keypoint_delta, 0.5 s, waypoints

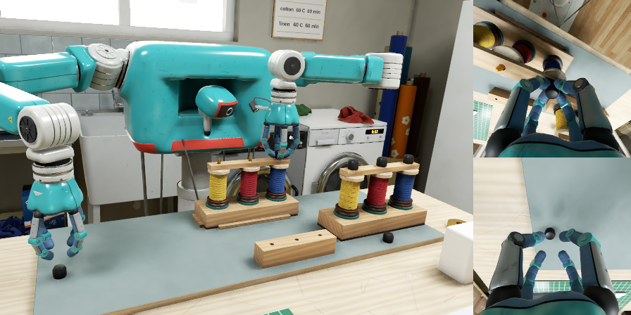R -289 350 591, -1 100 0, 93 1 -37, 34, tips 0 -24 123, 24 0 123, 0 24 123, -24 0 123. L 117 253 908, 0 100 0, -8 0 100, 14, tips 0 13 122, 13 0 122, 0 -14 123, -14 0 121. Base. Camera 422, 1 28 96, 100 -5 0

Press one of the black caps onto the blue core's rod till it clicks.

R500501499500500500500500500t500500499i500500500m500501500r500500500 L500502497501500488499500516t500472479i463500468m500540464r536500468 B500500499
